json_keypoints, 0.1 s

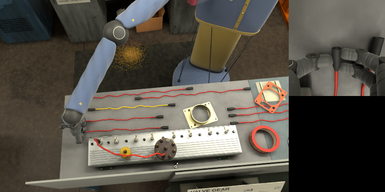R 988 -603 0, 0 0 -100, -92 -39 0, 10, tips 0 -18 157, 15 15 159, -15 14 159. Base. Camera 1197 -87 1350, -38 -17 -91, -35 94 -3
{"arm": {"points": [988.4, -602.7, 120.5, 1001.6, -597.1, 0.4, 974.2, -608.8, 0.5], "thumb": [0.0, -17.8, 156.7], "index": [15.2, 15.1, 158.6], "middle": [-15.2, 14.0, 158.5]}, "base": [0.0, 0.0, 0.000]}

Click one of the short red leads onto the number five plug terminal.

{"arm": {"points": [988.1, -602.5, 116.5, 996.6, -598.8, -3.5, 978.2, -606.7, -3.4], "thumb": [0.0, 2.9, 143.4], "index": [15.2, -3.9, 148.6], "middle": [-15.2, -2.8, 149.1]}}
